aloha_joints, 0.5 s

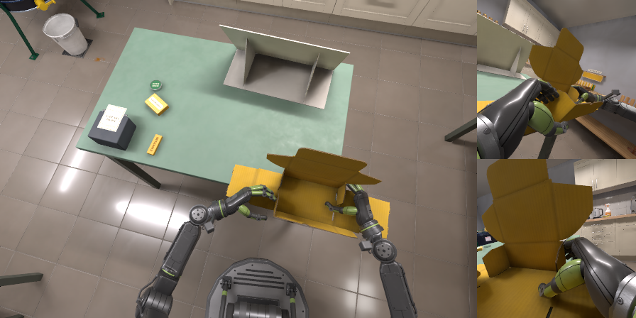R joints -3 34 -8 100 99 -16 -20, 506 -214 29, 47 73 -50, 85 -21 49, 76, tips 25 2 123, 21 92 125, 4 93 125, -12 94 122, -27 94 107. L joints 10 21 -22 92 112 -48 -30, 429 9 53, -18 -93 -31, -83 31 -47, 56, tips 15 -11 124, 21 -83 126, 4 -83 125, -13 -83 121, -28 -84 109. Torso joints 384. Base. Camera 289 55 909, 33 7 -94, 9 -99 -4
[0.180, 0.363, -0.384, 1.607, 1.955, -0.837, -0.527, 0.59, 0.015, -0.011, 0.124, 0.021, -0.083, 0.126, 0.004, -0.083, 0.125, -0.013, -0.083, 0.121, -0.028, -0.084, 0.109, -0.060, 0.602, -0.142, 1.750, 1.726, -0.283, -0.349, 0.79, 0.025, 0.002, 0.123, 0.021, 0.092, 0.125, 0.004, 0.093, 0.125, -0.012, 0.094, 0.122, -0.027, 0.094, 0.107, 0.384, 0.000, 0.000, 0.000]

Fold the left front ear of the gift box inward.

[0.184, 0.371, -0.436, 1.652, 1.879, -0.744, -0.394, 0.50, 0.015, -0.014, 0.124, 0.021, -0.079, 0.125, 0.004, -0.078, 0.125, -0.013, -0.077, 0.121, -0.028, -0.078, 0.109, -0.064, 0.561, -0.125, 1.724, 1.742, -0.307, -0.453, 0.88, 0.001, -0.007, 0.119, 0.022, 0.091, 0.126, 0.004, 0.093, 0.125, -0.012, 0.094, 0.122, -0.027, 0.095, 0.107, 0.383, 0.000, 0.000, 0.000]
